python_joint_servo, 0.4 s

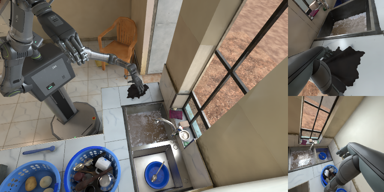R joints 145 15 10 16 -115 19, 592 -19 1659, 0 0 -100, 100 0 0, 114, tips 18 -13 147, 25 124 148, 5 125 149, -15 125 145, -33 123 122. L joints 14 52 102 53 -86 9, 562 521 837, -22 0 -97, -97 10 22, 114, tips 18 33 136, 25 -143 135, 4 -144 137, -15 -144 132, -34 -139 110. Torso joints 710. Camera 1111 -315 2103, -26 52 -81, 83 55 8
right.servo_j([2.526, 0.269, 0.171, 0.273, -2.005, 0.333])
right.gripper.move(0.114)
right.move_thumb(0.018, -0.013, 0.147)
right.move_index(0.025, 0.124, 0.148)
right.move_middle(0.005, 0.125, 0.149)
right.move_ring(-0.015, 0.125, 0.145)
right.move_little(-0.033, 0.123, 0.122)
left.servo_j([0.238, 0.909, 1.778, 0.925, -1.498, 0.149])
left.gripper.move(0.114)
left.move_thumb(0.018, 0.033, 0.136)
left.move_index(0.025, -0.143, 0.135)
left.move_middle(0.004, -0.144, 0.137)
left.move_ring(-0.015, -0.144, 0.132)
left.move_little(-0.034, -0.139, 0.110)
torso.move(0.710)

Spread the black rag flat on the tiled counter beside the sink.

right.servo_j([2.525, 0.268, 0.171, 0.273, -2.005, 0.333])
left.servo_j([0.230, 0.886, 1.754, 0.907, -1.483, 0.124])
left.move_thumb(0.018, 0.033, 0.135)
left.move_index(0.026, -0.143, 0.135)
left.move_little(-0.034, -0.141, 0.108)
